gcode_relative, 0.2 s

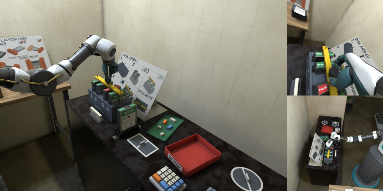R 646 -406 201, 0 0 -100, 94 35 0, 37, tips 15 22 124, 24 75 126, 6 73 125, -10 40 63, -21 39 57. Base. Camera -205 -880 638, 84 26 -48, 32 -94 6

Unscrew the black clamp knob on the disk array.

G91 G1 X-0.2 Y0.8 Z-0.2 A0.2 B-0.1 C-14.7 S29.8
M100 (thumb) -0.5 4.3 0.9
M100 (index) 0.0 -5.9 0.0
M100 (middle) 1.0 -3.6 0.0
M100 (ring) 0.1 -0.2 2.7
M100 (little) -0.5 -0.6 3.2
